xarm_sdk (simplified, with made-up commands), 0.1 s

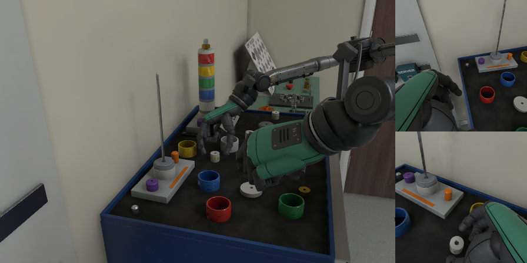R 597 -77 28, -7 49 -87, 99 13 -1, 29, tips 16 16 124, 15 76 125, 6 44 74, -10 40 66, -22 39 60. L 430 245 172, 6 -49 -87, -99 -13 0, 40, tips 15 -9 125, 15 -85 125, 6 -43 74, -10 -40 66, -21 -39 60. Base. Camera 399 733 461, 26 -87 -41, -96 -28 -3
right.set_servo_cartesian([596.7, -76.8, 28.3, -179.5, -29.7, 97.0])
right.set_gripper_position(260)
right.move_thumb(15.7, 15.7, 124.4)
right.move_index(15.2, 76.2, 125.2)
right.move_middle(6.4, 43.9, 74.0)
right.move_ring(-10.1, 39.6, 65.6)
right.move_little(-21.6, 39.2, 59.8)
left.set_servo_cartesian([430.1, 245.0, 171.9, 179.9, -29.8, -82.6])
left.set_gripper_position(355)
left.move_thumb(15.2, -8.9, 124.5)
left.move_index(15.0, -84.5, 125.3)
left.move_middle(6.2, -43.4, 74.3)
left.move_ring(-10.1, -40.2, 66.2)
left.move_little(-21.1, -38.8, 59.9)
base.move(0.0, 0.0, 0.0)

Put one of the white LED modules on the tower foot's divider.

right.set_servo_cartesian([595.6, -74.9, 19.9, -179.5, -29.7, 97.0])
right.set_gripper_position(207)
right.move_thumb(14.7, 19.7, 124.4)
right.move_index(15.2, 71.2, 125.2)
right.move_middle(6.4, 43.6, 73.6)
right.move_ring(-10.1, 39.6, 65.8)
right.move_little(-21.4, 39.2, 59.8)
left.set_servo_cartesian([430.1, 244.9, 172.0, 180.0, -29.8, -82.7])
left.set_gripper_position(350)
left.move_thumb(15.8, -9.3, 123.7)
left.move_index(15.3, -84.4, 125.3)
left.move_middle(6.3, -43.2, 74.1)
left.move_ring(-10.2, -40.5, 65.6)
left.move_little(-20.7, -38.7, 60.0)
